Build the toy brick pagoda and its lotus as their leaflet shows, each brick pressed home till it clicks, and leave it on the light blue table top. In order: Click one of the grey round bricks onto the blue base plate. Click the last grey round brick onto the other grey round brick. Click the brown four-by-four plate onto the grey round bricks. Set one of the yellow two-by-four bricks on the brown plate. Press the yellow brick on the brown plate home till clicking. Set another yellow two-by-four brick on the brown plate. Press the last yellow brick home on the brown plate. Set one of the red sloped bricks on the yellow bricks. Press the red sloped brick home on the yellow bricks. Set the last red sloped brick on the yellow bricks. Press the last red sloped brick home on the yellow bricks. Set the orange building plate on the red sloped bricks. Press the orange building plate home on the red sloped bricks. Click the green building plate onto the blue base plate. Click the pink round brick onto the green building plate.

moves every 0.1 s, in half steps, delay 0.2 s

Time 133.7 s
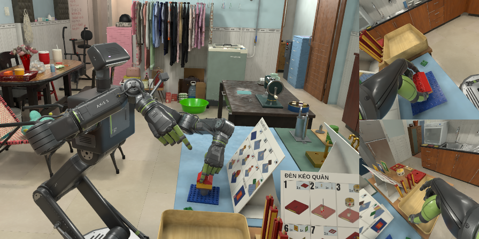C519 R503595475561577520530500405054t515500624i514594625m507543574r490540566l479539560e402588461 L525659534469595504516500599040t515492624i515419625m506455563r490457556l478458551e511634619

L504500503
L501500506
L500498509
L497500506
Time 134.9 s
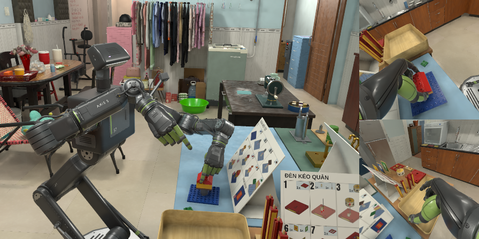C519 R503595475561577520530500405054t515500624i514594625m507543574r490540566l479539560e402588461 L525659534469595504515501599039t515492624i515419625m506455563r490457556l478458551e511634619

L500504504
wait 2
L498502505t501488500i501512499
L498500505t499500500i500501500
L498498505t500502500i500498500
L497494504t500504500i500496500
L497478504499500498500t500510500i500489500m500501503r500501502l500501501
L496462500499500494500i500488500m500501506r500500504l500501504e511476499
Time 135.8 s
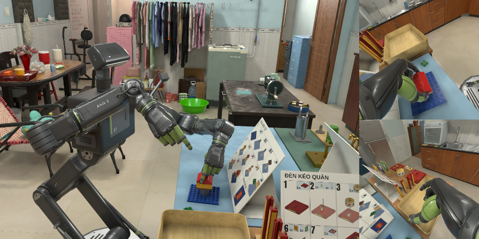C519 R503595475561577520530501405054t515500624i514594625m507543574r490540566l479539560e402588461 L525659534469595504515501599043t515493624i515417625m506455563r490457556l478458551e511634619

L492462486498500485500t500504500i500492500r500502506l500501503
L487472473498502476500i500498500m500500506r500501503l501501505
L483484461496502472500i500501500m500500506r500503504l501501504
L483492457495500471500r500502503l501501504
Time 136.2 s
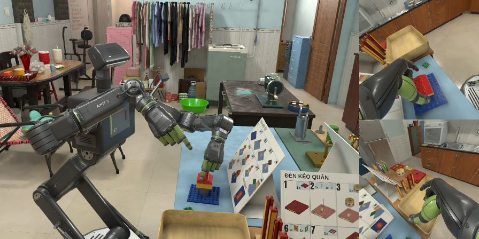C519 R503595475561577520530500405054t515500624i514594625m507543574r490540566l479539560e402588461 L524653532476597503515501599056t515502624i515405625m506456568r490458561l478460555e513630618

L484502463496500472500r500501503
L487504473497500479500m500500501r500500502
L494502485498500488500l500500501
Lr500499501
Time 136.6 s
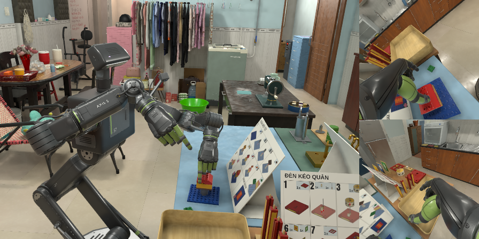C519 R503595475561577520530500405054t515500624i514594625m507543574r490540566l479539560e402588461 L522653523496600501516500599055t515501624i515406626m506456573r490460564l479461559e512629615

L499498503
hold
L497500504
L497506504
L498510505
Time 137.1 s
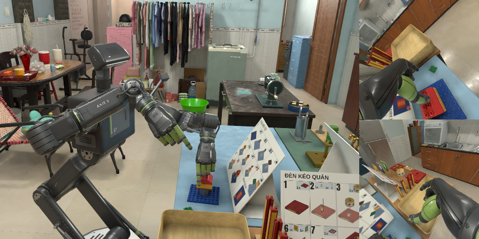C519 R503595475561577520530500405054t515500624i514594625m507543574r490540566l479539560e402588461 L522653522500600500516500599054t515501624i515406626m506456574r490460566l479461560e511629614

L500512504
L500508504
L499506503
L501508502
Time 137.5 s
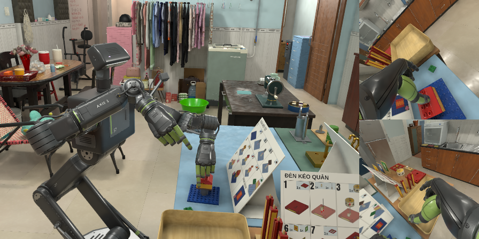C519 R503595475561577520530500405054t515500624i514594625m507543574r490540566l479539560e402588461 L521656522500600500516500599055t515501624i515406626m506456574r490460566l479461560e511631615

hold
hold
Lt499498500
hold
